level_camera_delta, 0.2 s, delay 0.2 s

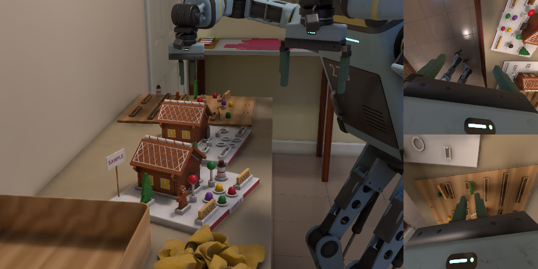R -52 359 1513, 0 100 1, -100 0 3, 20. L 224 236 956, 0 100 0, -85 0 52, 110. Base. Camera 501, 0 34 94, 100 1 0

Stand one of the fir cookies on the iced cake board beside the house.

R499510514500490500500 L500500500 B500500500
